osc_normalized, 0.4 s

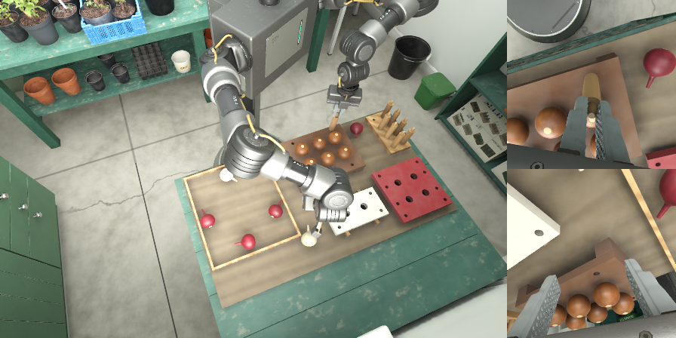R 534 -302 133, -32 39 -86, -78 -63 0, 68. L 391 15 168, 0 0 -100, 84 54 0, 10. Base. Camera 645 -736 1068, -32 35 -88, 74 67 0

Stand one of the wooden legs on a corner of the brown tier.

[0.000, 0.000, 0.000, 0.000, 0.000, 0.000, -0.25, 0.002, -0.001, -0.120, 0.000, 0.000, 0.000, 1.00, 0.000, 0.000, 0.000]
